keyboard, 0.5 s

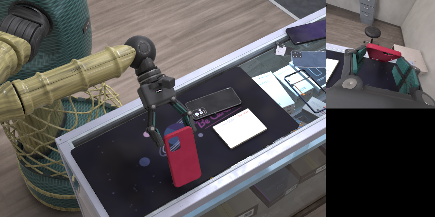R -29 1050 781, 36 58 -73, -89 -1 -45, 79. Camera 2146, -4 77 64, 100 6 0

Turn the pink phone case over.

> a17 f21 w35 i3 j2 x6
